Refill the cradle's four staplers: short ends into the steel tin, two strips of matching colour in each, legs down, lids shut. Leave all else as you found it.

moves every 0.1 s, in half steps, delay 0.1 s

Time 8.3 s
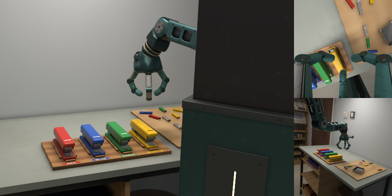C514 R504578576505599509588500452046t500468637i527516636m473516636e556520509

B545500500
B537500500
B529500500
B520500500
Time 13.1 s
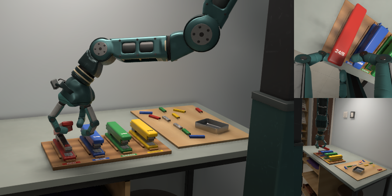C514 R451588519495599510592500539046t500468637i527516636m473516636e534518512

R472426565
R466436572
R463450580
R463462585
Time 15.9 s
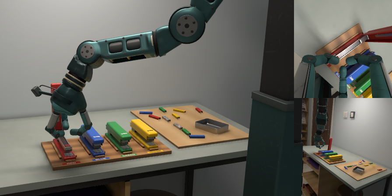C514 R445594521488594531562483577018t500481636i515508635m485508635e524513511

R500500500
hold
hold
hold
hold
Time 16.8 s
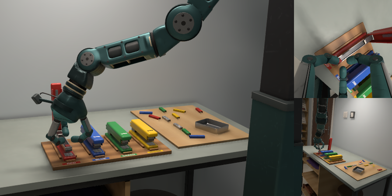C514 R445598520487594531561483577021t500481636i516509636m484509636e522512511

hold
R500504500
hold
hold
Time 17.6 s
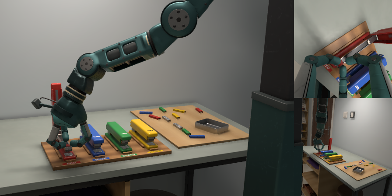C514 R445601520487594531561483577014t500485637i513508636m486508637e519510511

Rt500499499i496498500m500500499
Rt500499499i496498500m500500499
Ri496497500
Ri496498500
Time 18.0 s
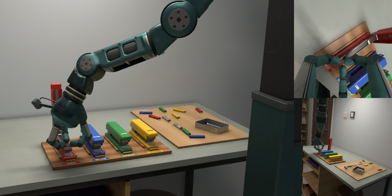C514 R445601520487594531561483577011t500484636i509505636m486508636e519510511

Ri496497500
Rt500502500i499499499m502499499
hold
Rt500501500i499500500m501500500
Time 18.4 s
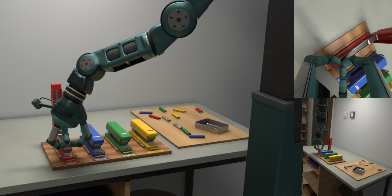C514 R445601520487594531561483577008t500484637i505503636m486508636e519510511

Rt500501499i498499499m502499499
hold
R500496500t500502499i498499499
R500488500
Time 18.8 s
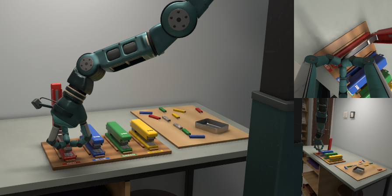C514 R445601520487594531561483577007t500485637i504502635m486508636e519510511

R500480500
R501470502
R503472501
hold
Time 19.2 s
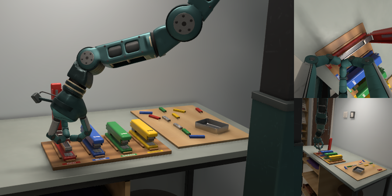C514 R445596520487594531561483577006t500485637i503502635m486508637e523512511

hold
hold
hold
hold
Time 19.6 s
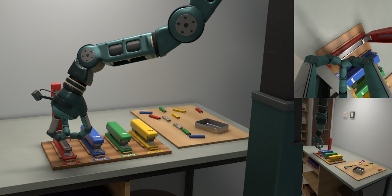C514 R445595520487594531561483577006t500485637i503502635m486508637e524513511

R511480513501492497500
R525462528504482494500
R553458554508468489500
R577464576511456486500
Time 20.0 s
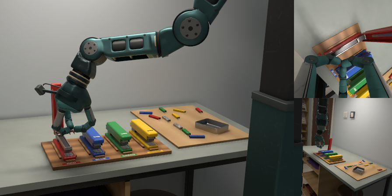C514 R448590524487594532553480582006t500485637i503502635m486508637e528515512

R594472588510450484500
R599482590510452484500
R604492590512458483500
R605498587513464485500
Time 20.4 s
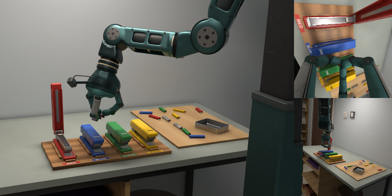C514 R468584543484593534520469593006t500485637i503502635m486508637e541521516

R607504583511468486500
R609508583509474487500
R611512582507478488500
R612516579506480490500
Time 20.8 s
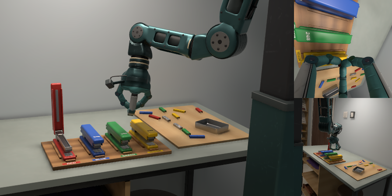C514 R491585560484592537496462593006t500485637i503502635m486508637e552524518

R615520575506482490500
R616520573505484493500
R616520570504484494500
R616520570501484493500
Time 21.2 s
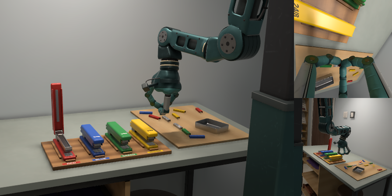C514 R515589576483591537482460590006t500485637i503502635m486508637e560525518

R620522568497482495500
R619522567496482495500
R617524563494480496500
R609526556493482499500
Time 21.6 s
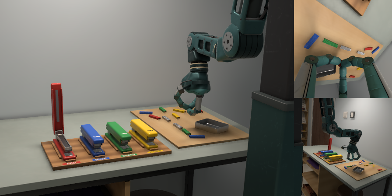C514 R540593590481593532469463587006t500485637i503502635m486508637e564524523

R584532539493486499500
R553536523495490498500
R525524510497496499500
R508508503
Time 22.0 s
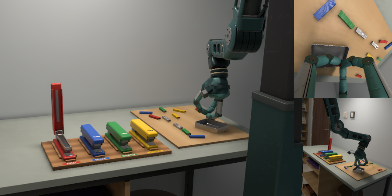C514 R555600597477594526460467586006t500485637i503502635m486508637e567522533

hold
hold
hold
R499516498
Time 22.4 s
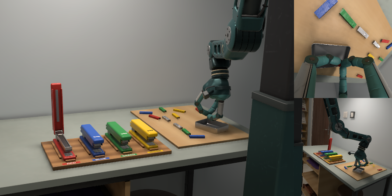C514 R555600597477594526460467586006t500485637i503502635m486508637e567522534

R498532496
R496536497
R497530499
R500518500
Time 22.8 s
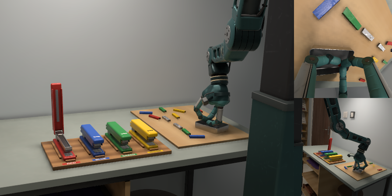C514 R555606596477594526460467586006t500485637i503502635m486508637e567521536

hold
hold
hold
R500498500m502500499
R500490500t500501500m501500500
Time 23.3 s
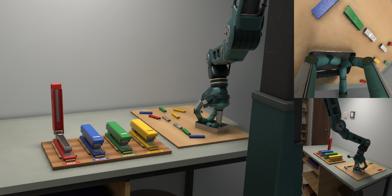C514 R555608596477594526460467586006t500485637i503502635m486508637e567521537

R500470500t500499500m499500500
R497452499499498498500t500498500i501501500m499501500
R489448492500490496500t500497500i502501500m498501500
R476454483503476492500t500494500i511507501m494503500
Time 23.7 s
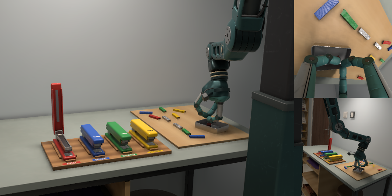C514 R555600596478594525459467585008t500483637i503502635m485508637e567522534

R457468467505458488500t500489500i518510502m490506500
R443482456506446486500t500486501i521512502m486508503
R437490448506438484500t500490500m491505501
R434492443506434484500t500496499i508505500m496502499
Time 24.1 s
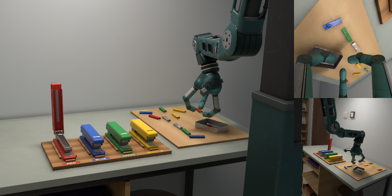C514 R545594589479595522431470566040t500470638i522513637m474515638e564524526

R433492439504432485500m500500498
R432492438503432488500
R429490437500432491500
R427492433498432492500
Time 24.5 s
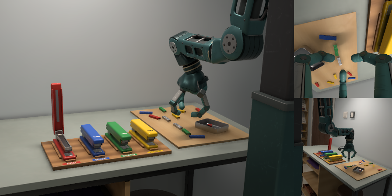C514 R531593575481597514405478523046t500469636i527516637m473516637e562525518

R426490429497434490500
R427492427499434489500
R426492425502432490500
R427492422502432490500
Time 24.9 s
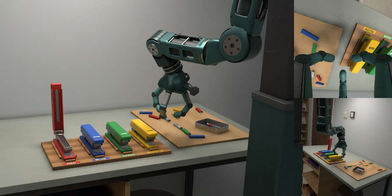C514 R515591560484599505404486475046t500469636i527516637m473516636e561525514

R428490421505434488500
R430492421509434487500
R429494419512434488500
R428496417512436488500
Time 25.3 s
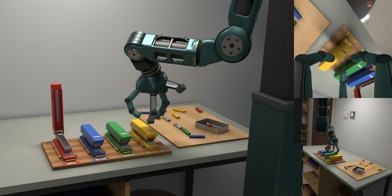C514 R500589543492600504428497431046t500469636i527516637m473516636e556525511

R425500414513436489500
R423508415512436492500
R424524426506440495500
R428538439501450497500
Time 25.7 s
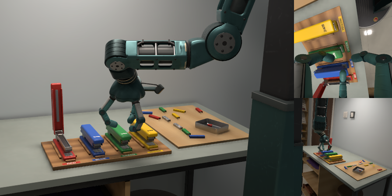C514 R484590525496599511467510406046t500469636i527516637m473516636e546523506

R450548462499468498500
R474548484497484499500
R492530497
R498510501
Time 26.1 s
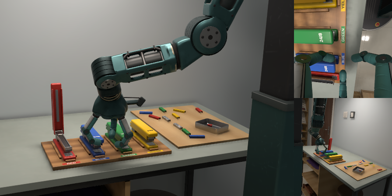C514 R475599518497599510489510401046t500469636i527516637m473516636e536519503

hold
hold
hold
hold
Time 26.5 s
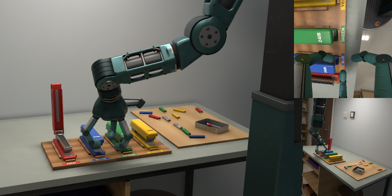C514 R475600518496599510488509401046t500469636i527516637m473516636e535519503

R498520505
R495538512
R491532522
R487512528
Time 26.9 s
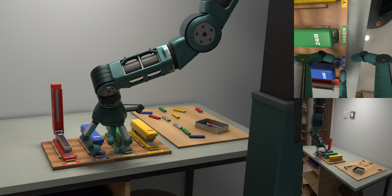C514 R474605520496599510488509401046t500469636i527516637m473516636e532517503

R489490523
R494470514503500501500
R496448511506500504500
R497430512506500504500
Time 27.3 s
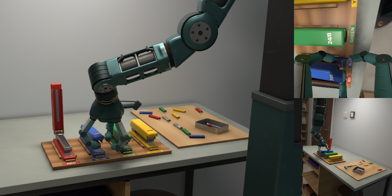C514 R472601524496599511488510401046t500469636i527516637m473516637e531517504

R493418521509500505500
R485412534511500504500
R480416545511500504500
R475424554511500504500
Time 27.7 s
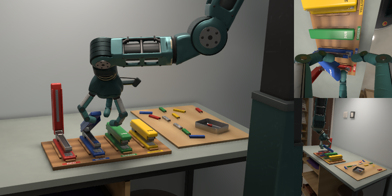C514 R470584530492598517488516402046t500469636i527516637m473516637e537520505

R472434565511500504500
R469442573511500504500
R468454580511500504500
R464466582512500505500
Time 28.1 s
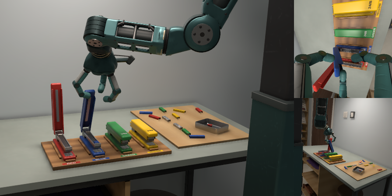C514 R463570545490596524487523404046t500469636i527516637m473516637e534518509

R469482573509500505500
R473492560508500503500
R483496539506500504500
hold
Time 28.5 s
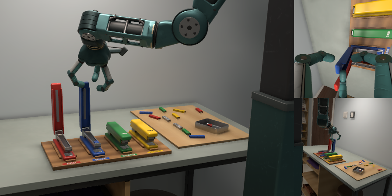C514 R457566559487595530487529405046t500469636i527516637m473516637e527515514

R507496488
R514496469
R512498474
hold
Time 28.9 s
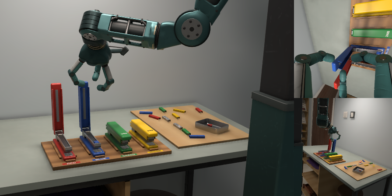C514 R458566556486594531486529405046t500469636i527516637m473516637e529515513

hold
R498500501
hold
hold
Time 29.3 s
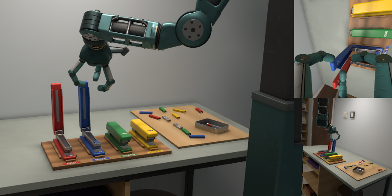C514 R458566556486594531486529405046t500469636i527516637m473516637e529516512

R508502480t500504500i495497500m505497500
R515508462499496498500t500510500i490494500m510494500
R521528443498488492500t500510500
R522550431496478487500t500502499i497498498m503498498
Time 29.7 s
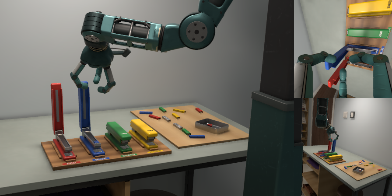C514 R460567551487594530489529405032t500475636i521512637m479512637e531517511

R518570427494464483500t500507496i490494493m510494493
R512578429494454483500t500501500i498499500m502499500
R507582437495450485500t500502501i500500502
R502578445494454487500t500501500i497498500m503498500
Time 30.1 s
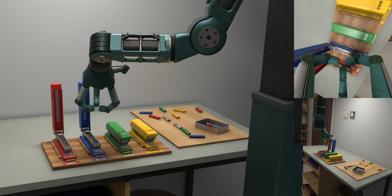C514 R464582535491597524519525405019t500480635i514508634m485508634e537520507

R503566465494468492500t500509495i487493492m513493492
R503550483494484496500t500500501i502501501m498501501
R502528495
R499508498
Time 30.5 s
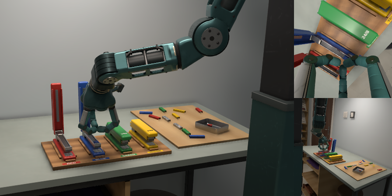C514 R464595529492598519539520410011t500484634i511506633m489506633e538520505

hold
hold
hold
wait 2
R499512503
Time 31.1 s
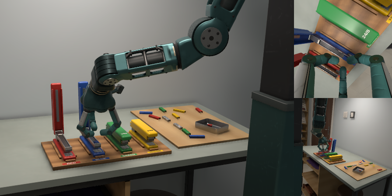C514 R464595528492598518538520410022t500481636i517510636m483510636e538520505

R499526503
R499530503
R500524500
R500512500
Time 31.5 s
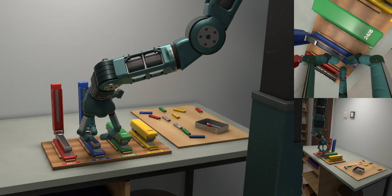C514 R464600529492598518538520410022t500481636i517510636m483510636e535519505

hold
R500500500
hold
Rt500503500i498499500m502499500
Rt500505500i496498500m504498500
